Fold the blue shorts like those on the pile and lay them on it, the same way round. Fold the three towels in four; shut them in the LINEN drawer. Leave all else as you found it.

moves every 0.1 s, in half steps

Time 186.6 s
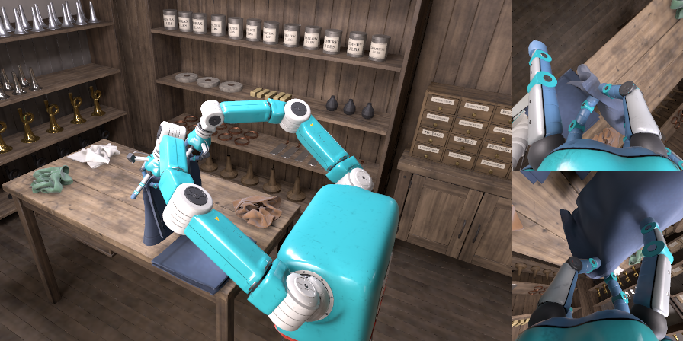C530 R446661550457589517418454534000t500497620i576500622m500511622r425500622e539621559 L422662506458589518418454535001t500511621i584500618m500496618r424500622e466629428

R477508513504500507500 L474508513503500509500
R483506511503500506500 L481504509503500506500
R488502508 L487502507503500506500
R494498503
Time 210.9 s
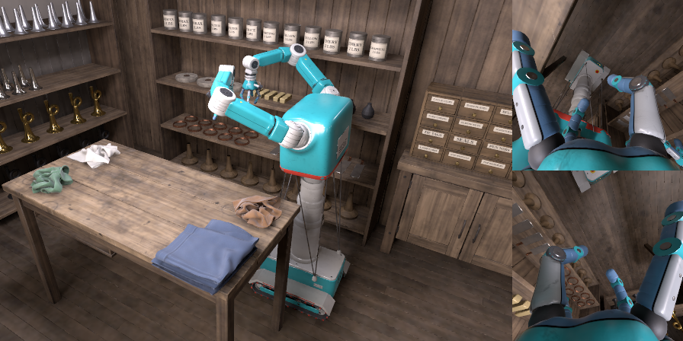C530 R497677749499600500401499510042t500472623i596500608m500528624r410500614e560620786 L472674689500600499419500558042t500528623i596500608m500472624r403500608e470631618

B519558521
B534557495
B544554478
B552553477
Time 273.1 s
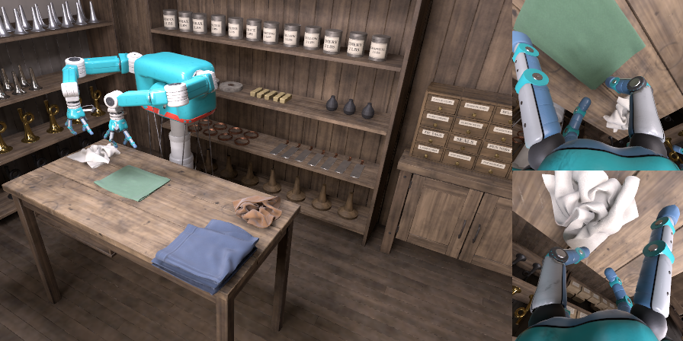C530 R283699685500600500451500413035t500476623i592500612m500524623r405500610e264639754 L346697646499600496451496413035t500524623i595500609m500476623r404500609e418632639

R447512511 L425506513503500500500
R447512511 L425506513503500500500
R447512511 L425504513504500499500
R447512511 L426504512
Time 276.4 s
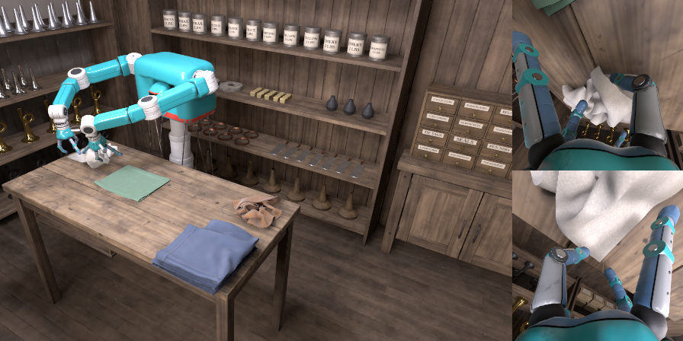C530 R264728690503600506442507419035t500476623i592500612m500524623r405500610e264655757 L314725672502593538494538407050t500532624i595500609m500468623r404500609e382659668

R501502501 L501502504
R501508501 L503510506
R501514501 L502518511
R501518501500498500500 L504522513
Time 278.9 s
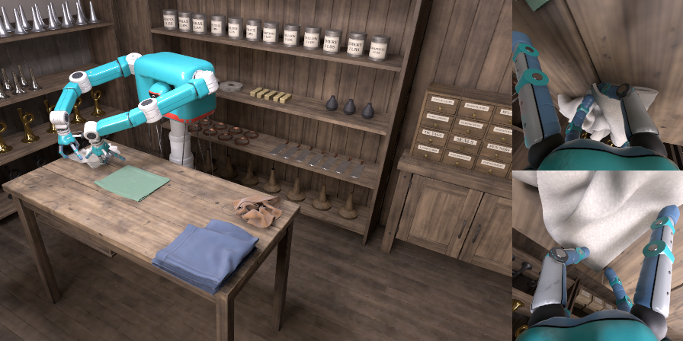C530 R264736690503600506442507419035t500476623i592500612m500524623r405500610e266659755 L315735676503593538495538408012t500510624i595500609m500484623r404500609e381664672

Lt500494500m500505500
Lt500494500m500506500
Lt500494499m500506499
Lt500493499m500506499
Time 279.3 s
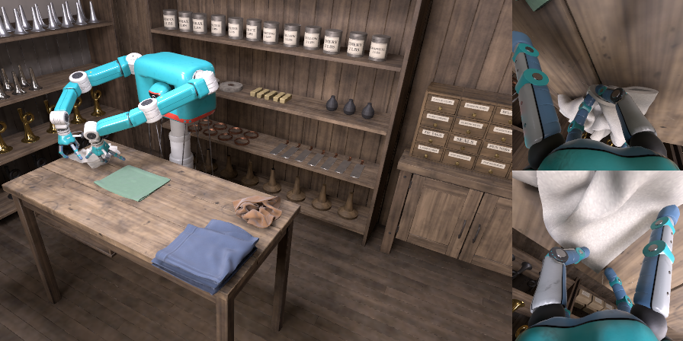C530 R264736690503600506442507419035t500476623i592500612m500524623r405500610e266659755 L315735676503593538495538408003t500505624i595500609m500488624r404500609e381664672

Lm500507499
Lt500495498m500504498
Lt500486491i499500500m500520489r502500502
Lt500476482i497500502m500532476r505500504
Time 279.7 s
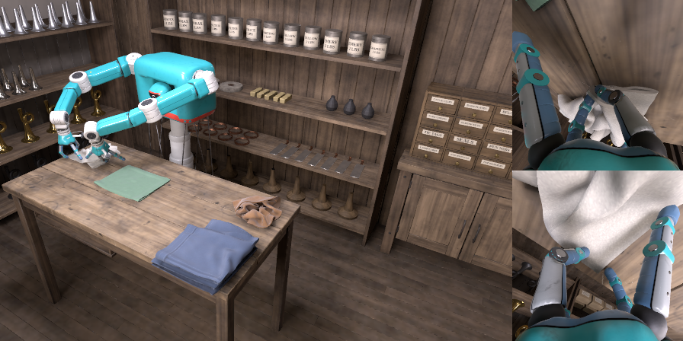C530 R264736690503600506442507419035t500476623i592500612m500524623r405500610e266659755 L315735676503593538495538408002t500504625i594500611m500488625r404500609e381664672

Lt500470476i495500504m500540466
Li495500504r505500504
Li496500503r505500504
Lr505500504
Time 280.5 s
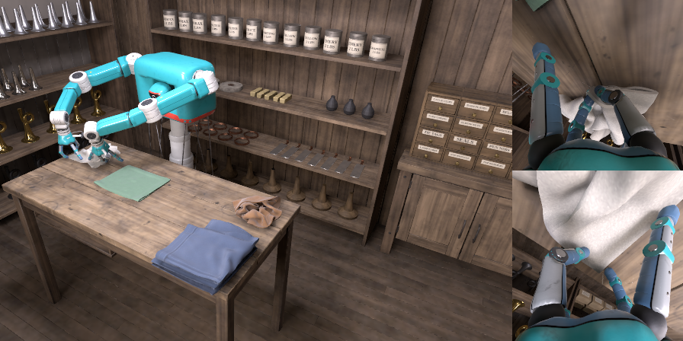C530 R264736690503600506442507419035t500476623i592500612m500524623r405500610e266659755 L315734676503593538495538408001t500503624i581500620m500488624r416500618e381664672

Lr506500503
hold
Lr505500503
Lr505500502
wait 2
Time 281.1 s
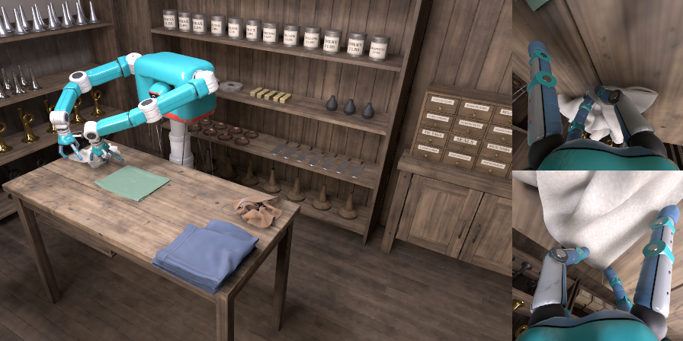C530 R264736690503600506442507419035t500476623i592500612m500524623r405500610e266659755 L315734676503593538495538408001t500503624i585500618m500488624r424500621e381664672

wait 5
R501498501
R501502501
R501504501
R501504501
R501504501
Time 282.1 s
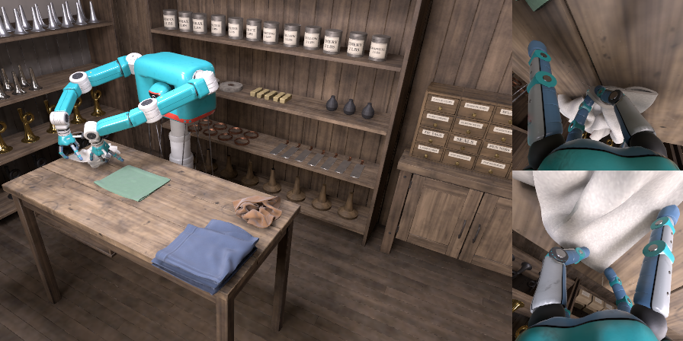C530 R264737690503600506442507419035t500475623i592500612m500524623r405500610e266660755 L315734676503593538495538408001t500503624i585500618m500488624r424500621e381664671

R501506501
Rm500501500
R501504504t500501500
hold
Rm500502501
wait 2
Rt500505500m500497501
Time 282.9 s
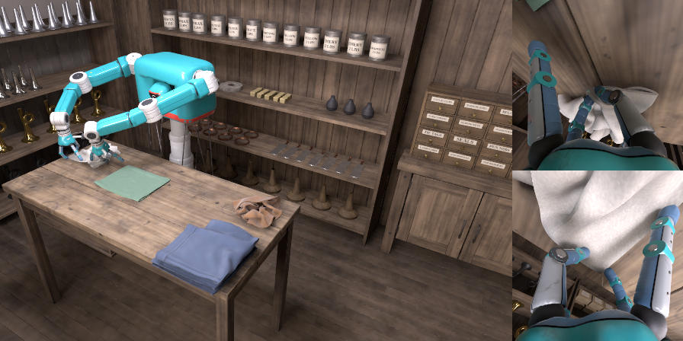C530 R264737690503600506442507419034t500476623i592500612m500524622r405500610e266660755 L315734676503593538495538408001t500503624i585500618m500488624r424500621e381664672

R501504504
R503504506m500496501
R504506507t500505500m500496500
Rm500496500
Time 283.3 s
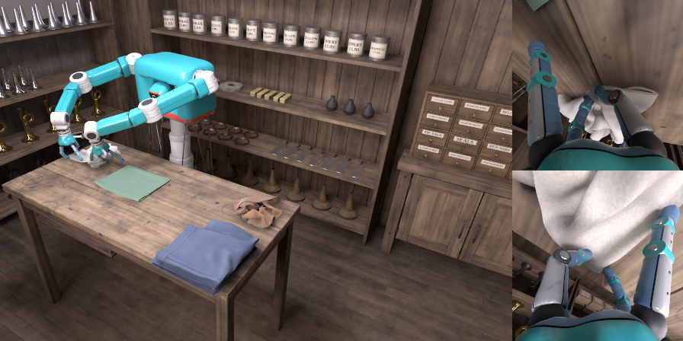C530 R264737690503600506442507419025t500481623i592500612m500519623r405500610e266660756 L315734676503593538495538408001t500503624i585500618m500488624r424500621e381664672

R503504506t500504500m500496500
R503504506t500504500
Rt500504500m500496500
R503504506t500504500
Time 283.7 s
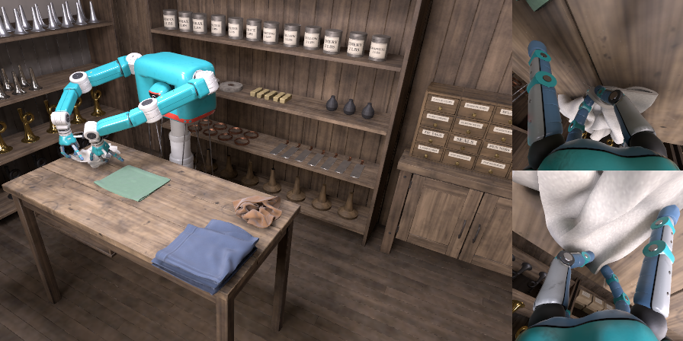C530 R265737691503600506442507419017t500485623i592500612m500515622r405500610e265660756 L315734676503593538495538408001t500503624i585500618m500488624r424500621e381664672

Rt500504500m500497501
R501504504t500504501m500497501
R503504503t500499501m500496501
R503506503t500498500m500495500
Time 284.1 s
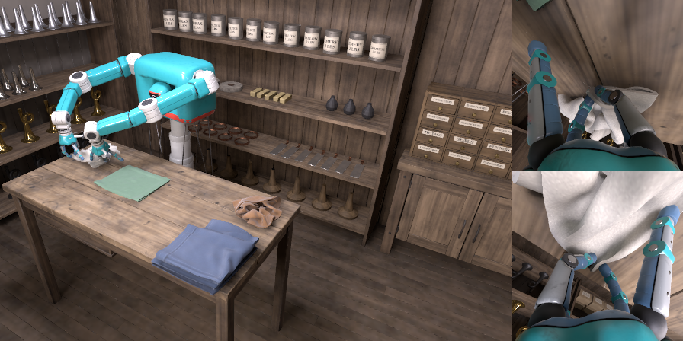C530 R265737691503600506442507419009t500489623i592500612m500511623r405500610e265660757 L315734676503593538495538408001t500503624i585500618m500488624r424500621e381664672

R503506503m500495500
Rm500495500
Rm500495500
Rm500494501
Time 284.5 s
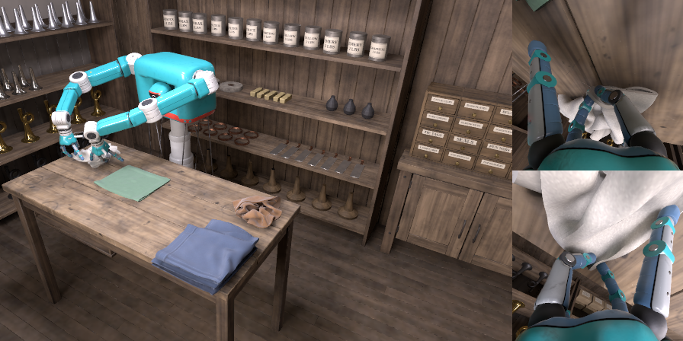C530 R265737691503600506442507419005t500487622i592500612m500506623r405500610e265660757 L315734676503593538495538408001t500503624i585500618m500488624r424500621e381664672

Rm500493502
Rt500504499m500490498r499500499
R503506506t500516492i502500498m500480484r501500501
Rt500526483i499500501m500470468r504500503
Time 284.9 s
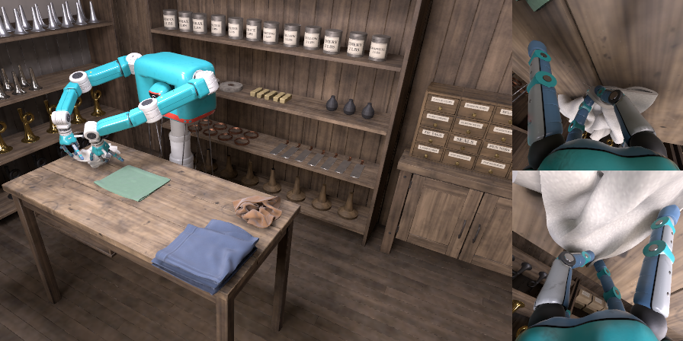C530 R265737691503600506442506419002t500486623i592500612m500501625r405500610e265660757 L315734676503593538495538408001t500503624i585500618m500488624r424500621e381664672

Rt500528481i497500502m500467463r506500505
Rt500525483i496500503m500466465r506500505
Rt500523484i496500503m500466466r505500504
R501498504i494500504r505500503 L500492500499502501500
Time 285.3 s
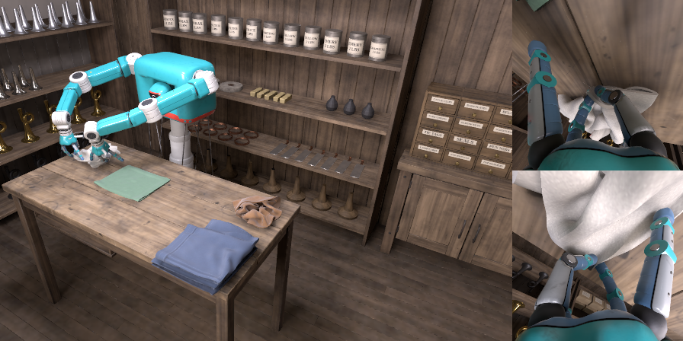C530 R265737691503600506442507419000t500490622i588500615m500503624r411500615e265660757 L315734676503593538495538408001t500503624i585500618m500488624r424500621e381664672

R501490504i495500503 L501486499497502503500
R503478503i497500502r502500501 L503474497494504503500
R506464503500498500500i497500501r505500503 L503464497491506503500m500539467
R506452503i497500502r506500503 L503456497490506504500
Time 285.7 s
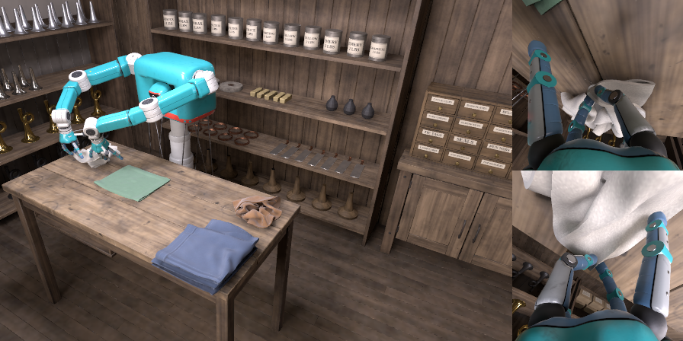C530 R265734692503600506443507418000t500490621i583500618m500503624r416500617e264658758 L315730675502594534491534406001t500503624i585500618m500488624r425500621e384661667

R506446503497498500500 L504450496489508502500
R506444503i496500502r504500502 L506446495487510504500
R505444506497498503500i499500500r504500502 L506446497487510504500
R507442507497498503500r504500502 L509444497489510502500
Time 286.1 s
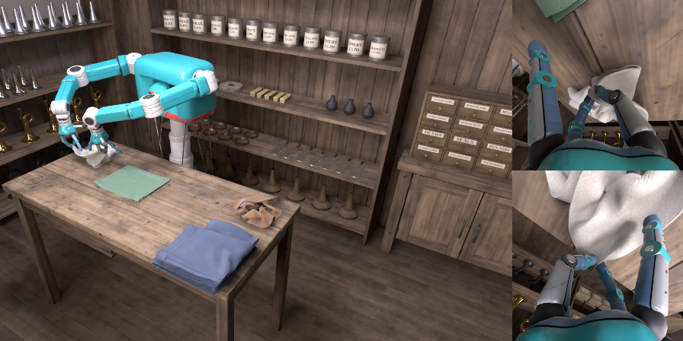C530 R266722692502600504444505417000t500490621i579500621m500503624r422500621e261652761 L316719673501597525484525404001t500503624i585500618m500488624r425500621e387653660

R510444507496498501500i499500500 L510444499490510504500
R510444507494498503500i497500501 L510446499489512505500
R510444507494498503500i496500502e491464514 L510446499487512504500
R510444507496496501500 L510446502489510502500
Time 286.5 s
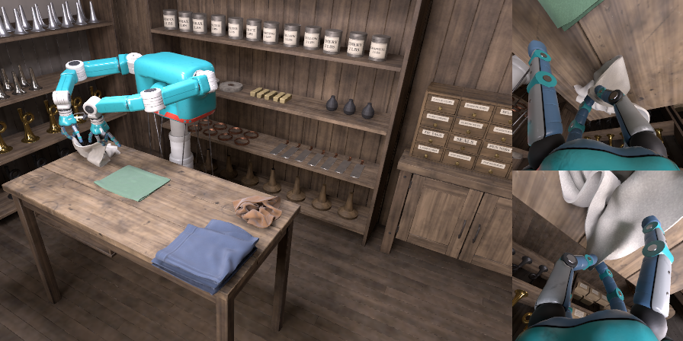C530 R268711694500600501445501416000t500490621i577500621m500503624r424500622e259645765 L318708673500599516476516404001t500503625i585500618m500489624r425500621e389644656

R508444509497498503500 L510444502489510502500
R508444509496498504500 L510446499489512502500
R510444507494496503500 L510446499487512504500
R510444507494498503500 L511446500487512504500
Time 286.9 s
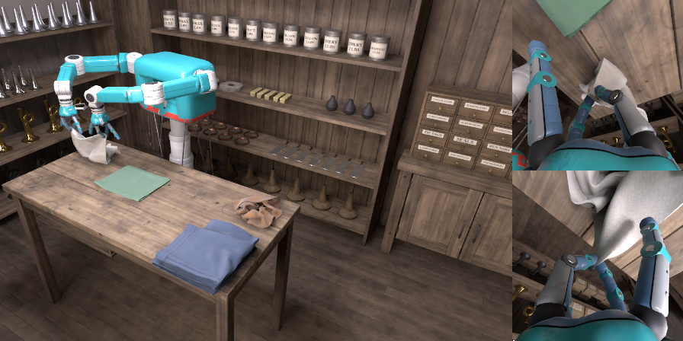C530 R270699695498600497447497415000t500490621i576500622m500503624r424500622e258639768 L320697672499600507468507406001t500503625i585500618m500489624r425500621e391636654

R510444507494498503500 L511444500489510502500
R508442509 L510444499489510502500
R508444509497498503500 L508446500487512504500
R510444507494496503500 L510446502487512504500
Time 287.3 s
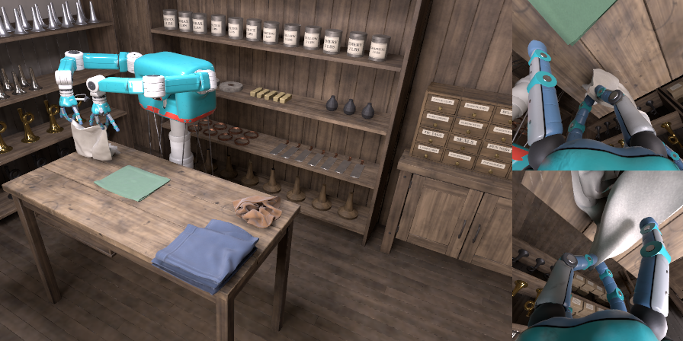C530 R271687697496600494448493415000t500490621i576500622m500503624r425500622e257633771 L322686672497600498460497409001t500503625i585500618m500489624r425500621e394627653

R510444507494496503500 L511446500489512502500
R507448507496498504500 L510450499490510504500
R507454504497498503500 L508456500490508504500
R507462504497498503500 L506464500491508503500
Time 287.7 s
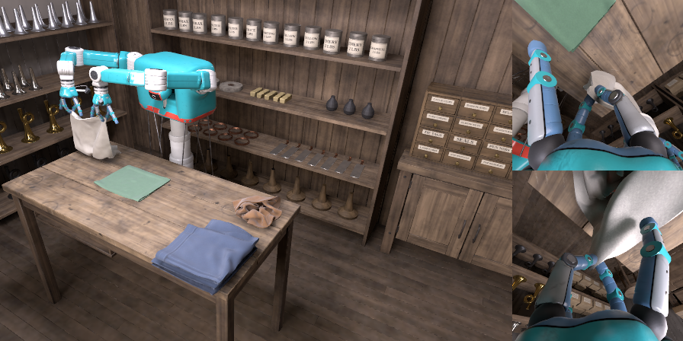C530 R273677698494599490451489414000t500490621i576500622m500503624r425500622e257628773 L324675671493599490453488412001t500503625i585500618m500489624r425500621e396620653

R505472506 L506472500494506500500
R504482504 L504482502
L503492503499502501500
hold
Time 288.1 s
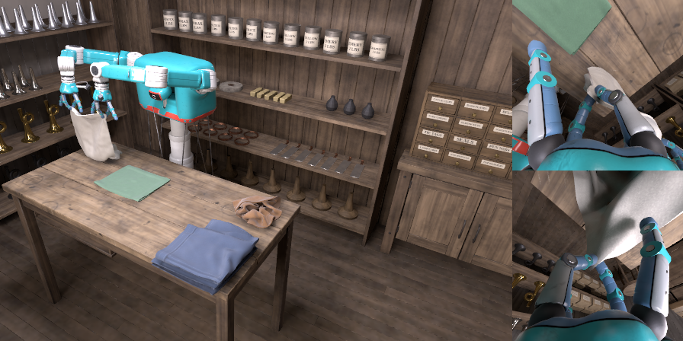C530 R274673698493599489451487414000t500490621i576500622m500503624r425500622e257627774 L324672671493599488451486414001t500503625i585500618m500489624r425500621e397618653

L501498501500500500500
L501498501
hold
hold
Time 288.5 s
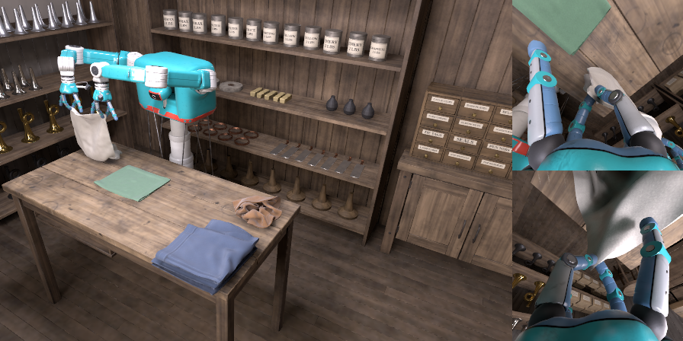C530 R274673698493599489451488414000t500490621i576500622m500503624r425500622e257627773 L324672671493599488451486414001t500503625i585500618m500489624r425500621e397618653

hold
hold
hold
L501496501
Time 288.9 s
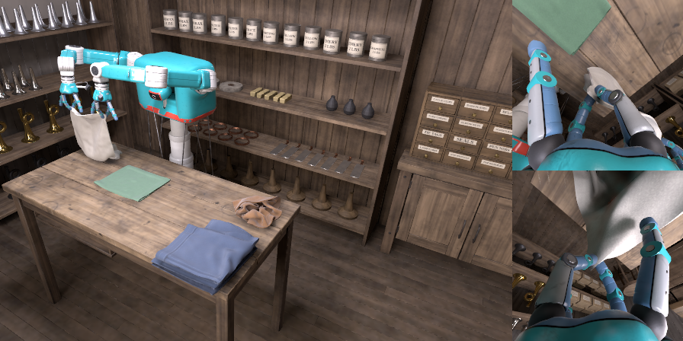C530 R274673698493599489451488414000t500490621i576500622m500503624r425500622e257627773 L324672671493599488451486414001t500503625i585500618m500489624r425500621e397618653

hold
hold
hold
hold
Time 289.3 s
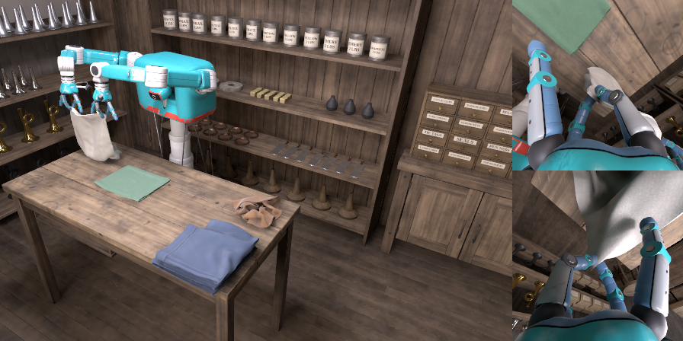C530 R274673698493599489451488414000t500490621i576500622m500503624r425500622e257627773 L324672671493599488451486414001t500503625i585500618m500489624r425500621e397618653

hold
hold
hold
hold
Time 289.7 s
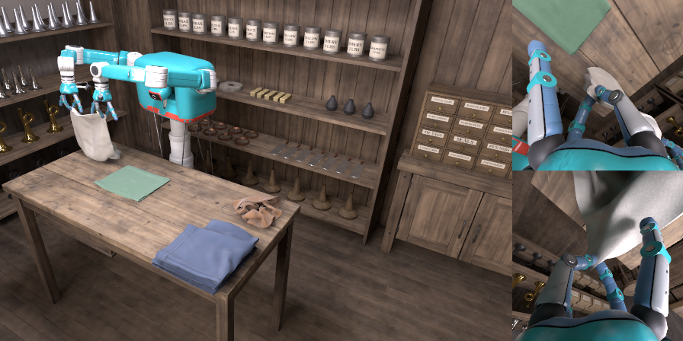C530 R274673698493599489451488414000t500490621i576500622m500503624r425500622e257627773 L324672671493599488451486414001t500503625i585500618m500489624r425500621e397618653

hold
hold
hold
hold
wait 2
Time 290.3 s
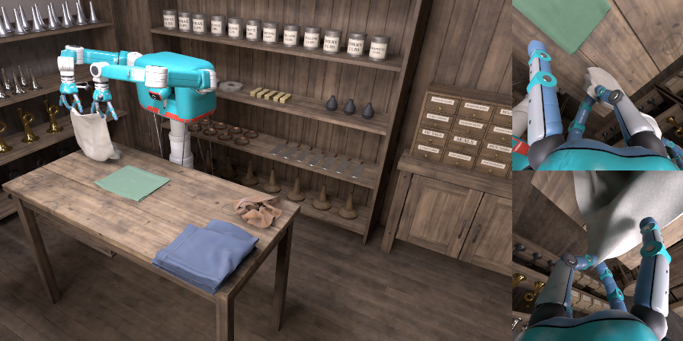C530 R274673698493599489451488414000t500490621i576500622m500503624r425500622e257627773 L324672671493599488451486414001t500503625i585500618m500489624r425500621e397618653

hold
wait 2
R501488501497500500500e501490504 L501490501
R503478503 L503480503499500501500
R504466504499500501500 L504466502
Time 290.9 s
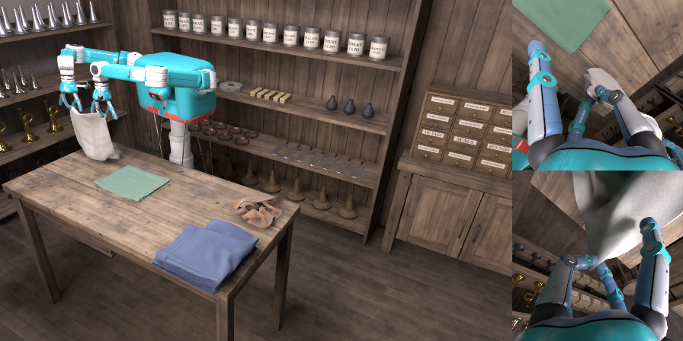C530 R274671698493599488451487414000t500490621i576500622m500503624r425500622e257625774 L324670671493599488451486414001t500503625i585500618m500489624r425500621e397617654

R504460504497502503500 L506456500497502503500
R504450504496502501500 L506450500496502501500
R504444504496502501500 L507446502496502501500
R504442507497502503500 L507442502
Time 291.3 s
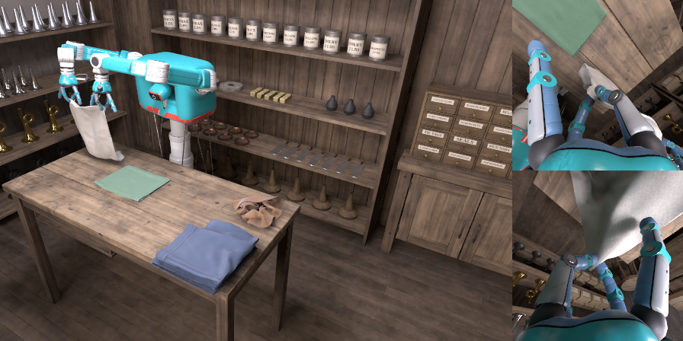C530 R274662699492599486450484415000t500490621i576500622m500503624r425500622e258621775 L325661671491599485450483415001t500503625i585500618m500489624r425500621e399612655

R505442506496502504500 L507442499497502503500
R505442506494502503500 L506442500496502501500
R505444506496502501500 L507442502496502501500
R504442504496502501500 L507444502497502503500
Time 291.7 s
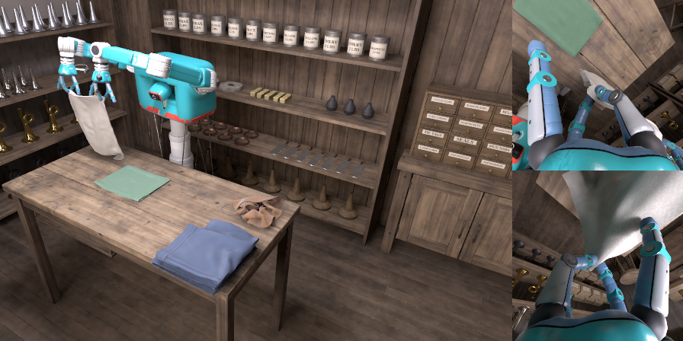C530 R275650700490598483449480416000t500490621i576500622m500503624r425500622e259616776 L326649671490598483449480416001t500503625i585500618m500489624r425500621e400606656

R506442503497502503500 L507444499497502503500
R507442504497502503500e510470502 L507444499496502501500
R507444504497502503500 L508442500
R508444503494502503500 L513444496497502503500
